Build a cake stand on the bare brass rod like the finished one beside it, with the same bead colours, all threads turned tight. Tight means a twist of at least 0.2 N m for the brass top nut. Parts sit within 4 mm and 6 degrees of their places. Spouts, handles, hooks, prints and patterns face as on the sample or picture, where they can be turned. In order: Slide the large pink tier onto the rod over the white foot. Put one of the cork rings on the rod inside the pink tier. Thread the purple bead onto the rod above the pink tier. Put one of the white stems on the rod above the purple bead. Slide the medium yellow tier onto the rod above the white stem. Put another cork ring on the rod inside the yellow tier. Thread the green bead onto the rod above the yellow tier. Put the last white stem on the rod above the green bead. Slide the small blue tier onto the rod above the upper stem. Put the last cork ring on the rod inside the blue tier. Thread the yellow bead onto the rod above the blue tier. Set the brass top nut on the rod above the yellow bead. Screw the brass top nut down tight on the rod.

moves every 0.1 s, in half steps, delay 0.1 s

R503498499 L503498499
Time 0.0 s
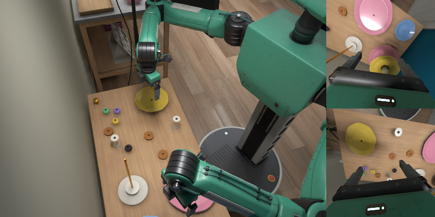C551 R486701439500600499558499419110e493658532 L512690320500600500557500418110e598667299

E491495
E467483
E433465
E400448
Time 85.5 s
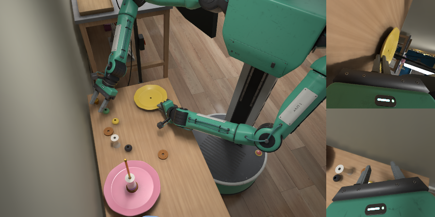C551 R420731437450570448429501570060e467644543 L495753460451552570470414542005e605702381

L502454492502498501500
L502446483502494501500
L501438471501490503500e503478459
L499432459501486503500
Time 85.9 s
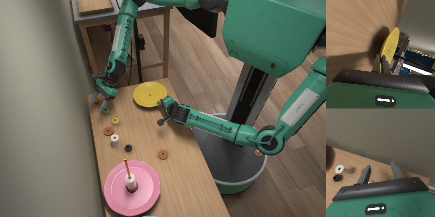C551 R420731437450570448429501570060e467644543 L495744458449552569469414541005e605699376

L498430443502482501500
L499430432502478501500
L498432422502476501500
L497432415502474501500
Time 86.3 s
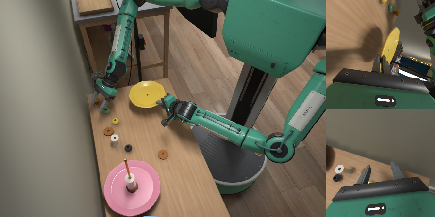C551 R420731437450570448429501570060e467644543 L495728444439552560463414536005e611694364

L497432411502472501500
L497432411500470500500
L499432411499470502500e530502486
L499430414501472503500e526502489
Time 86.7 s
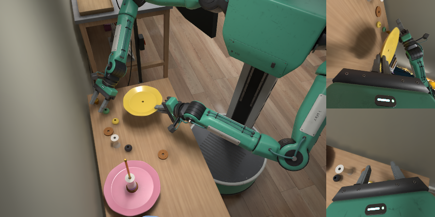C551 R420731437450570448429501570060e467644543 L493713424427552545456415527005e618694358

L499428414503470504500
L498428413501470503500
L499428414501470503500
L501424415500470504500
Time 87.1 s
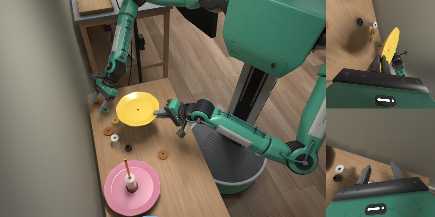C551 R420731437450570448429501570060e467644543 L492698405419551528451414516005e622693355

L501424415500470504500
L500424417500470504500
L502430418500472504500
L501436420500474504500
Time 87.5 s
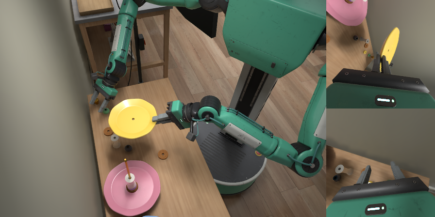C551 R420731437450570448429501570060e467644543 L492684388414550511451413506005e622690353

L500448426501478503500
L501460437501482503500e493490492
L502474449501486503500e497496496
L501484462499492502500
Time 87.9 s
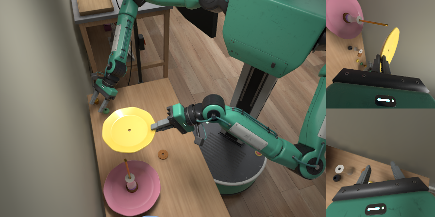C551 R420731437450570448429501570060e467644543 L492673372413548496452413497005e621687350

L501492476499496502500
L503498486
L504500493499500502500
hold
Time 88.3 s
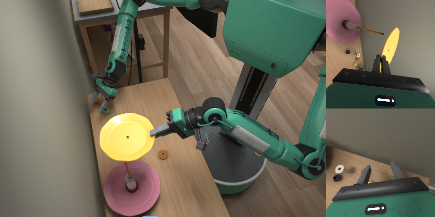C551 R420731437450570448429501570060e467644543 L491672366413548492452412495005e622686349

L504496502499500502500
L504496502
hold
hold
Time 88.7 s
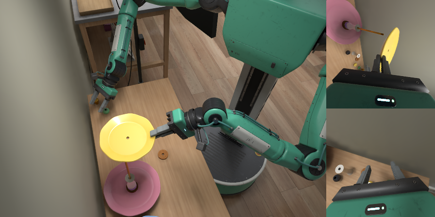C551 R420731437450570448429501570060e467644543 L491672366413548492452412495005e622686348

L503500495
L503502486
L500504473
L499506463
L500510457
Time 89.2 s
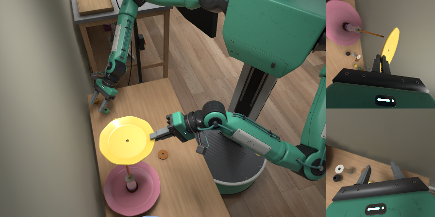C551 R420731437450570448429501570060e467644543 L491673362413548492452412495005e623685348

L499512454
L500512462
L502510474
L503508486
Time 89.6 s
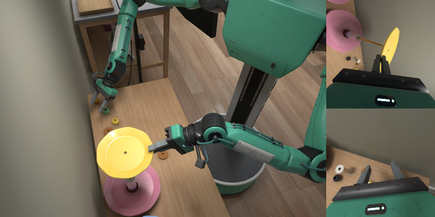C551 R420731437450570448429501570060e467644543 L490676353413548492452412495005e625684345

L503506495
L503504499
L504502502
hold
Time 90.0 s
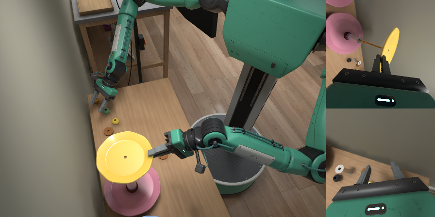C551 R420731437450570448429501570060e467644543 L490678351413548492452412495005e626684345

hold
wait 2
L502500501
L502502501
L502506501
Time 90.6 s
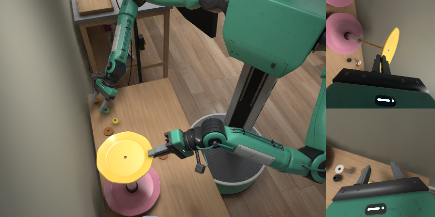C551 R420731437450570448429501570060e467644543 L490679351413548492452412495005e626684345

L504506502
L504506502
L504506500
L503508499
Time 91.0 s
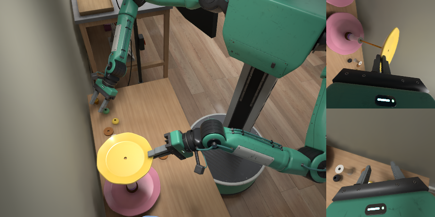C551 R420731437450570448429501570060e467644543 L490680351413548492452412495005e626685346

L504508500
L504506502
L504506502
L504506500
